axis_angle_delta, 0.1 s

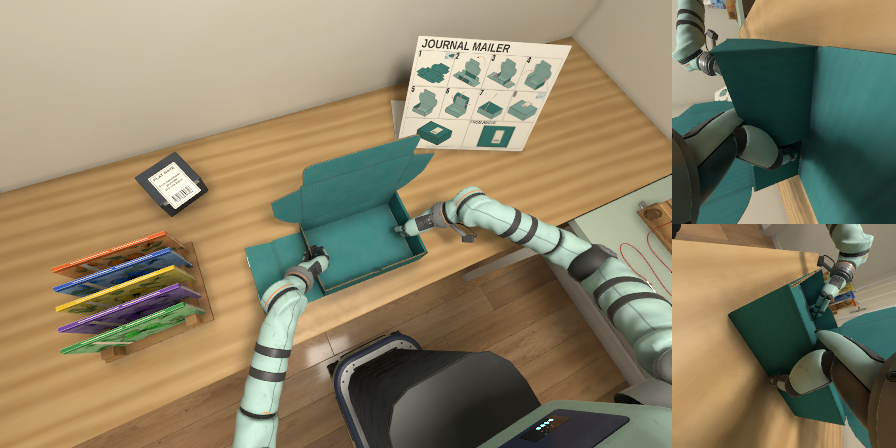R 506 -123 17, 33 -2 -94, 4 100 0, 4, tips 12 31 103, 17 47 105, 3 47 105. L 543 142 21, 71 -3 -70, 5 100 1, 0, tips 12 -32 104, 18 -41 105, 3 -42 105. Base. Camera 345 229 774, 30 -22 -93, -41 -91 9

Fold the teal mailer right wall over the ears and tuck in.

right position: 0.0 -0.2 -0.9; rotation: 0.24 -0.95 0.19 5.3; gripper: 0.0; thumb: 0.2 1.0 -0.3; index: 0.0 -0.9 -0.3; middle: 0.0 -0.7 -0.4
left position: 0.2 0.0 -0.4; rotation: -0.10 -0.98 -0.16 0.9; thumb: 0.6 -2.9 -1.5; index: -0.3 1.9 -1.0; middle: 0.0 0.7 -0.4
base: 0.0 0.0 0.0
